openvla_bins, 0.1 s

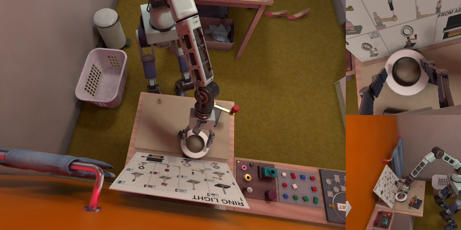R 109 126 793, -3 72 69, -99 -10 6, 92. Base. Camera 1648, -2 -35 -94

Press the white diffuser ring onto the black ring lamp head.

128 128 129 128 129 130 171 128 128 128
